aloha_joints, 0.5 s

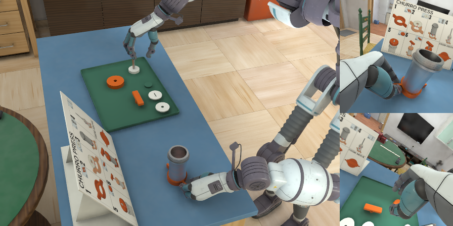R joints 135 101 -114 133 46 -69 67, 532 -517 236, 7 -3 -100, 90 -44 8, 37, tips 22 29 153, 34 87 155, 9 87 154. L joints 36 19 -26 109 31 -53 49, 673 -35 20, 3 -72 -70, -100 -5 0, 0, tips 22 -46 153, 24 -70 155, 8 -56 78. Torso joints 454. Base. Camera 1216 551 1065, -46 -58 -67, -80 60 3
[0.622, 0.325, -0.461, 1.905, 0.544, -0.928, 0.864, 0.00, 0.022, -0.046, 0.153, 0.024, -0.070, 0.155, 0.008, -0.056, 0.078, 2.356, 1.771, -1.994, 2.329, 0.807, -1.203, 1.162, 0.31, 0.022, 0.029, 0.153, 0.034, 0.087, 0.155, 0.009, 0.087, 0.154, 0.454, 0.000, 0.000, 0.000]

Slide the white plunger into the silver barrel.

[0.623, 0.324, -0.461, 1.908, 0.542, -0.931, 0.865, 0.00, 0.022, -0.055, 0.150, 0.025, -0.061, 0.152, 0.008, -0.056, 0.078, 2.330, 2.019, -1.877, 2.193, 1.056, -0.991, 0.605, 0.32, 0.022, 0.029, 0.153, 0.034, 0.087, 0.155, 0.009, 0.087, 0.154, 0.453, 0.000, 0.000, 0.000]
